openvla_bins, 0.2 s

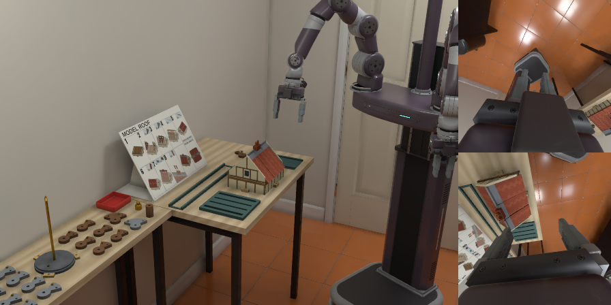R 234 -140 2089, -10 98 19, 89 17 -43, 94. L 683 65 1692, 1 92 40, -99 -5 14, 28. Base. Camera 948, 0 -93 -37

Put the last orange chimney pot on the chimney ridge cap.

done
